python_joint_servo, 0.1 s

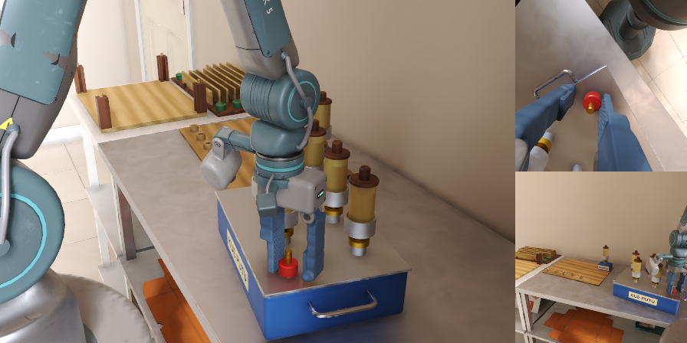R joints -37 24 134 0 21 -16, 332 231 107, 0 1 -100, -79 61 0, 41. Torso joints 209. Base. Camera 234 -446 572, 9 90 -43, 99 -10 -1
arm.servo_j([-0.651, 0.418, 2.343, 0.007, 0.372, -0.272])
arm.gripper.move(0.041)
torso.move(0.209)
base.move(0.000, 0.000, 0.000)

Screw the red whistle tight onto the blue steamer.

arm.servo_j([-0.650, 0.410, 2.360, 0.011, 0.365, -0.670])
